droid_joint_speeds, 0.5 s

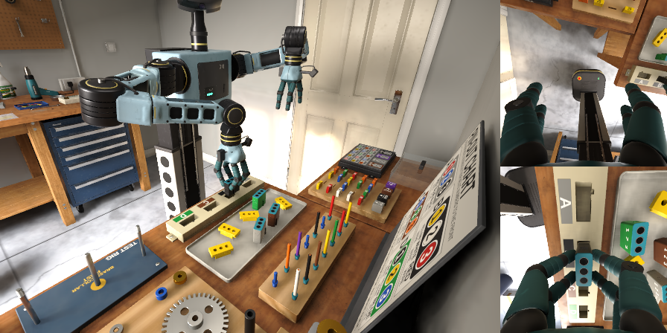R joints 83 76 -96 130 -99 82 -115, 361 -268 73, 0 0 -100, 98 -17 0, 16, tips 19 -16 130, 19 17 131, -19 16 131, -19 -16 131. L joints 103 31 -81 106 -75 101 -13, 408 68 262, 0 0 -100, 0 -100 0, 112, tips 19 66 131, 19 -66 131, -19 -66 131, -19 66 131. Torso joints 748. Base. Camera 738 -850 482, -42 78 -46, 88 48 2

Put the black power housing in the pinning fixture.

[-0.05, -0.02, -0.03, -0.02, -0.06, -0.06, 0.01, 0.99, 0.000, 0.000, 0.000, 0.000, 0.000, 0.000, 0.000, 0.000, 0.000, 0.000, 0.000, 0.000, 0.00, 0.00, 0.00, 0.00, 0.00, 0.00, 0.00, 0.00, 0.000, 0.000, 0.000, 0.000, 0.000, 0.000, 0.000, 0.000, 0.000, 0.000, 0.000, 0.000, 0.000, 0.000, 0.000, 0.000]
